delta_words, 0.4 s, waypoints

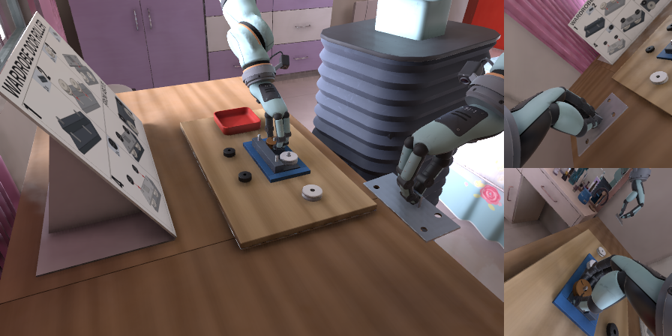R 46 352 629, 1 100 0, 38 0 -93, 27, tips 13 18 104, 20 58 106, 5 59 105. L 196 263 342, -10 99 -4, 93 10 35, 0, tips 13 -35 103, 20 -44 105, 6 -44 105. Base. Camera 392, 0 55 83, 100 0 0

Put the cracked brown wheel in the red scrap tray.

R left 1 up 27 tipaway 0 close 15t501508499i499494498m500496499 L right 0 tipaway 0t507460469i492526484m497523482 B500500500
